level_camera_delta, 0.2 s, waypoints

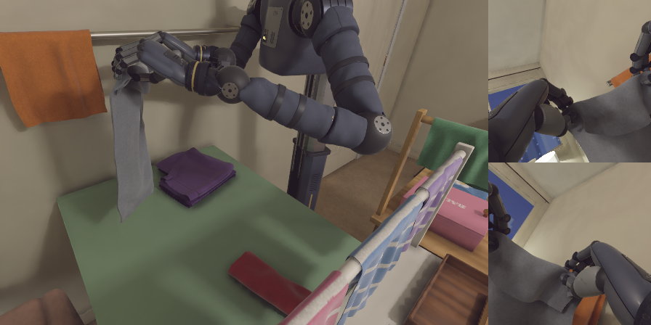R -258 131 696, -82 45 -35, -46 -89 -6, 0, tips 21 45 122, 23 61 127, 3 56 126, -13 51 122, -28 52 109. L -238 129 544, -88 45 13, 46 89 4, 0, tips 16 -46 120, 22 -62 126, 4 -61 126, -12 -54 121, -28 -56 109. Base. Camera 1441, 1 53 85, 100 -3 0

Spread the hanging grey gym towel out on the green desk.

R500500501500500500500t498519491i497480492m501493496r500499500l500501500 L500500502500500500500t503485492i499517494m500509496r500499500l500499500 B500500570
